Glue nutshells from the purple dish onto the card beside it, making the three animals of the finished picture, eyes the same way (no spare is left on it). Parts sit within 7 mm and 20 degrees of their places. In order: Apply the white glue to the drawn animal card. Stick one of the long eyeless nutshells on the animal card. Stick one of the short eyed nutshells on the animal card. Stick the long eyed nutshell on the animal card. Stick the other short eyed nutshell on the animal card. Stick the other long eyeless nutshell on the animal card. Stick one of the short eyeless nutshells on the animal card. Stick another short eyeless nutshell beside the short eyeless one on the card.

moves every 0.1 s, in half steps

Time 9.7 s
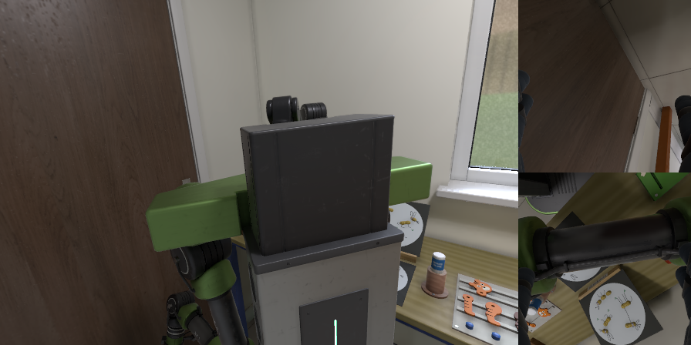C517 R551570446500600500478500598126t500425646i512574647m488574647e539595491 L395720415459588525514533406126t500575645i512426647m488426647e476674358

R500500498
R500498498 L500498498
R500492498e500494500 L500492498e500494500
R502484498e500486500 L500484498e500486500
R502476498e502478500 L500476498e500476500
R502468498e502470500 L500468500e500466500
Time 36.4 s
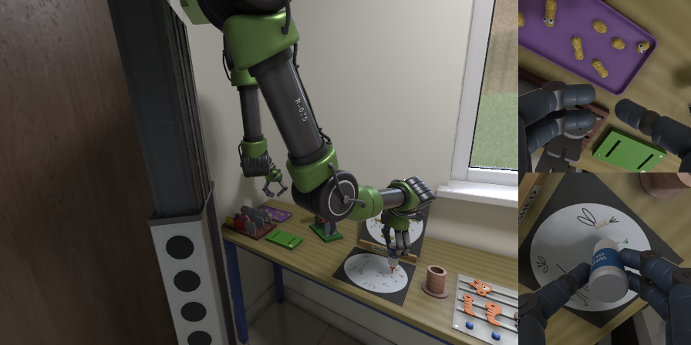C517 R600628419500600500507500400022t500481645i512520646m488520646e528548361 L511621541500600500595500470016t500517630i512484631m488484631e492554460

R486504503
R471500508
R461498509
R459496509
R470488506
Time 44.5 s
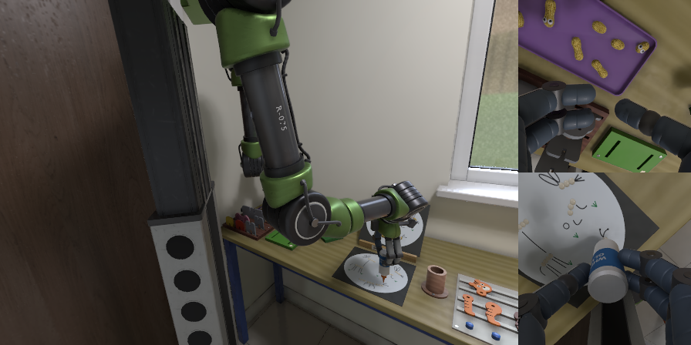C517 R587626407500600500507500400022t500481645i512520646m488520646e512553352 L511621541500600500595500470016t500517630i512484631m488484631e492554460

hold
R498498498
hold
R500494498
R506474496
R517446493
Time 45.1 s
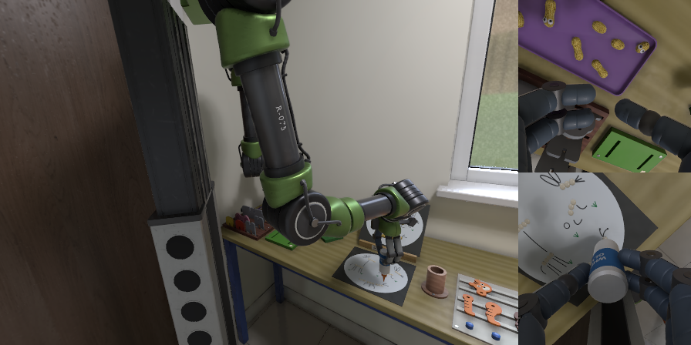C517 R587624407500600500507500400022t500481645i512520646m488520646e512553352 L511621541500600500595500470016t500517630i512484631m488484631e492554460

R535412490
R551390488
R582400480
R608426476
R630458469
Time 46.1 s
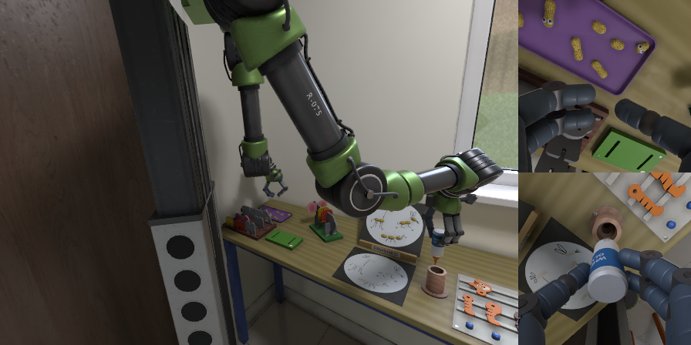C517 R621606400499600500507500400022t500481645i512520646m488520646e539544357 L511621541500600500595500470016t500517630i512484631m488484631e492554460

hold
hold
hold
hold
R477498514
R452498533
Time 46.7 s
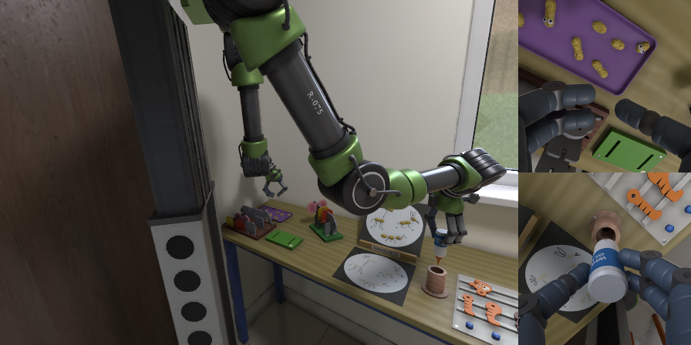C517 R622606400500600500507500400022t500481645i512520646m488520646e541544357 L511621541500600500595500470016t500517630i512484631m488484631e492554460

R420496556
R399498571
R390508580
R390526578
R409562568
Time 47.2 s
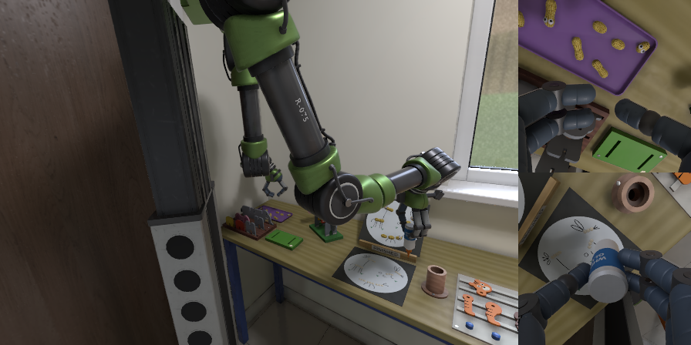C517 R605607413500600500507500400022t500481645i512520646m488520646e528549359 L511621541500600500595500470016t500517630i512484631m488484631e492554460

R428592551
R449602535
R464594522
R477574512
R488554505
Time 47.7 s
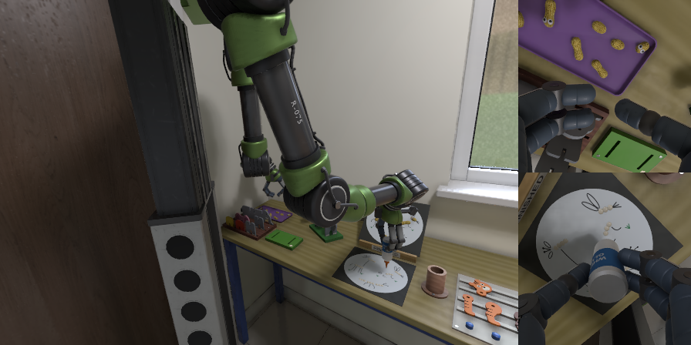C517 R595624420500600500507500400022t500481645i512520646m488520646e524550360 L511621541500600500595500470016t500517630i512484631m488484631e492554460

R494532502
hold
R496504498
R496498498
R496488498
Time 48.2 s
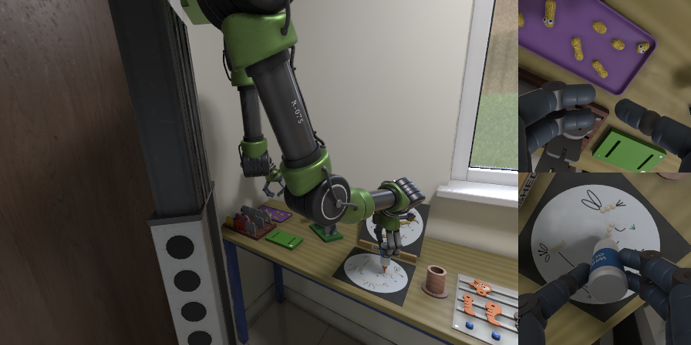C517 R594628421500600500507500400022t500481645i512520646m488520646e524550360 L511621541500600500595500470016t500517630i512484631m488484631e492554460

R498474498
R504452494
R513430487
R528404478
R540390467
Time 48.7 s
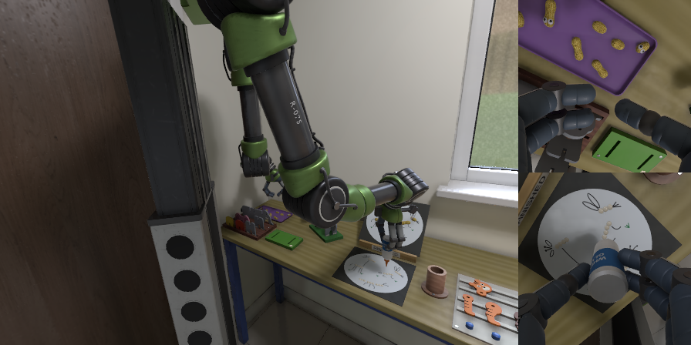C517 R596620420500600500507500400022t500481645i512520646m488520646e523550359 L511621541500600500595500470016t500517630i512484631m488484631e492554460

R564402448
R585428430
R604460417
R610480412
R598492421
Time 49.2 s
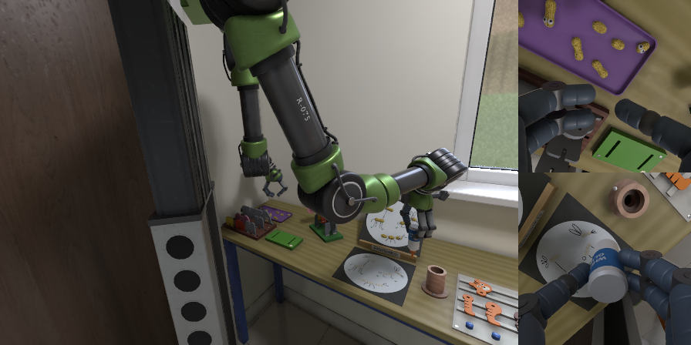C517 R612607408500600500507500400022t500481645i512520646m488520646e533547358 L511621541500600500595500470016t500517630i512484631m488484631e492554460

R579496435
R549498457
hold
hold
hold
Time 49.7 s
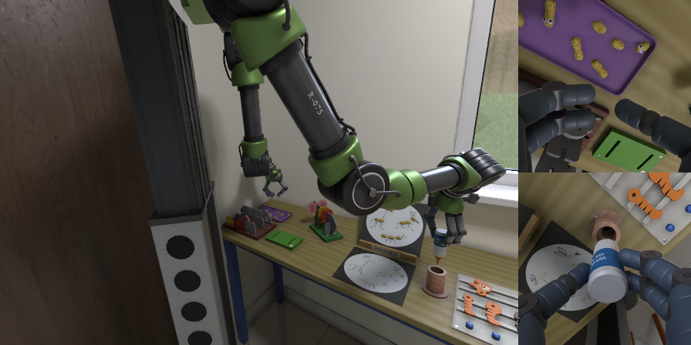C517 R622606400500600500507500400022t500481645i512520646m488520646e541544357 L511621541500600500595500470016t500517630i512484631m488484631e492554460

hold
hold
R498518498
R498540498
R498562498
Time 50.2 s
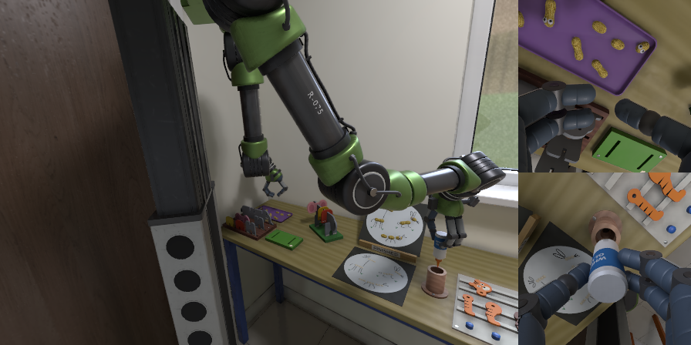C517 R622610400500600500507500400022t500481645i512520646m488520646e541543357 L511621541500600500595500470016t500517630i512484631m488484631e492554460

R498572498
R498570498
R498564498
R498550498
R498540498
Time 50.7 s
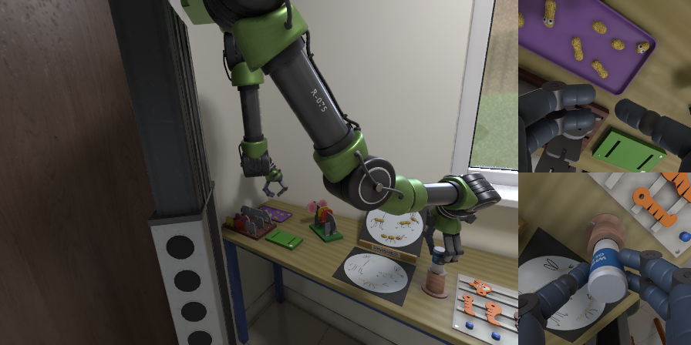C517 R622622400500600500507500400022t500481645i512520646m488520646e544542358 L511621541500600500595500470016t500517630i512484631m488484631e492554460

R498530498
R498522498
R498514498
hold
hold
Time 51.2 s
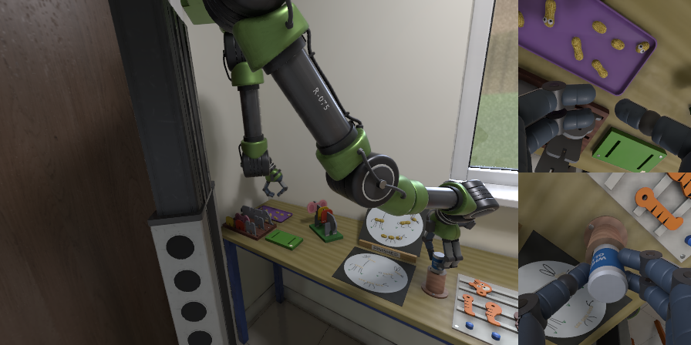C517 R622626400500600500507500400022t500481645i512520646m488520646e545541359 L511621541500600500595500470016t500517630i512484631m488484631e492554460

hold
hold
Rt500503499i500497499m500497499 L494516506
Rt500501500i500499500m500499500 L487536515500498500500
Rt500499500i500502500m500502500 L478566531500494500500
R498496498t500497500i500503500m500503500 L469588542500492500500
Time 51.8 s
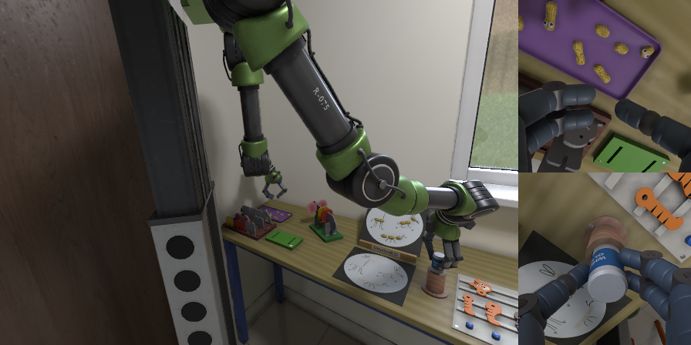C517 R622626399500600500507500400024t500480646i512521647m488521647e545541359 L510625543500600500596500470016t500517630i512484631m488484631e492554463

R498480498t500496500i500504500m500504500 L463604547500490500500
R498458498t500490500i500508500m500508500 L460606549502490500500
R498424496500498500500 L465592542502492500500
R499398490500496500500 L472570532502494500500
R496400472500494500500 L483544519
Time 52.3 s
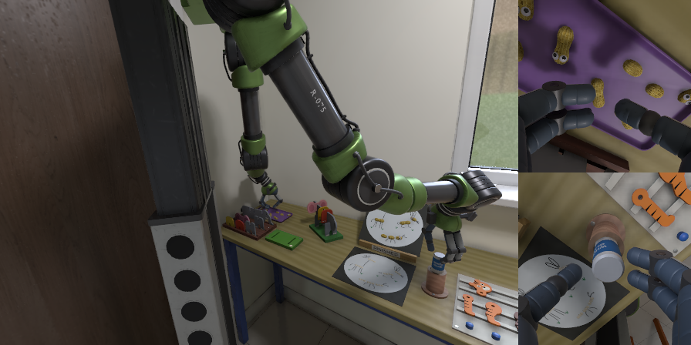C517 R623617399500600500508500400042t500470646i512529647m488529647e543543358 L503644551500600500597499476016t500517630i512484631m488484631e490552478

R493422455500492500500 L489522507
R493454457
hold
hold
R498496496
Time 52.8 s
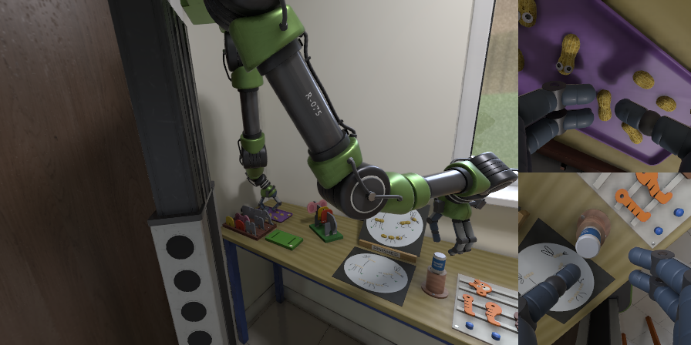C517 R622608393500600500512500401044t500469646i512530647m488530647e540544355 L502647552500600500597500476016t500517630i512484631m488484631e490551480

hold
hold
L498506496
L496516494
L497522492
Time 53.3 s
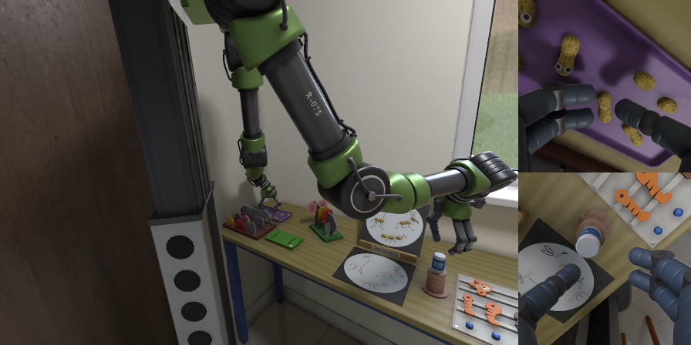C517 R622607394500600500512500401044t500469646i512530647m488530647e540544355 L502648552500600500597500476016t500517630i512484631m488484631e490551481

L496522496
L498520498
L498516498
hold
hold
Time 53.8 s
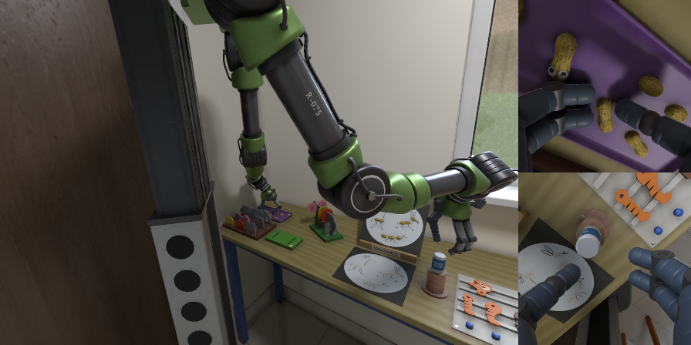C517 R622607394500600500512500401044t500469646i512530647m488530647e540544355 L502652552500600500597500476015t500517630i512484631m488484631e490550483

hold
hold
hold
L498498500
hold
L498496500
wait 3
Lt500496500i500504500m500504500
Lt500495500i500505500m500505500
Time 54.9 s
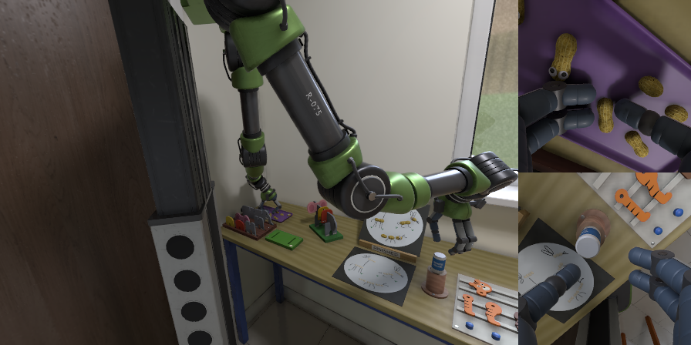C517 R622607394500600500512500401044t500469646i512530647m488530647e540544355 L502652552500600500597500476013t500516630i512486631m488486631e490550483

Lt500495500i500505500m500505500
Lt500495500i500505500m500505500
Lt500495500i500505500m500505500
Lt500495500i500505500m500505500
Lt500500499i500505500m500500499
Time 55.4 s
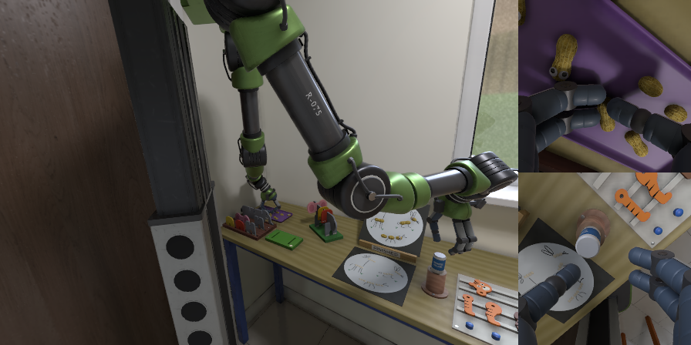C517 R622607394500600500512500401044t500469646i512530647m488530647e540544355 L502651552500600500597500476002t500510631i512493631m488490632e490550483

Lt500497498i500500499m500503498
Lt500496497i500500499m500504497
hold
Li500501499m500505498
L500492498
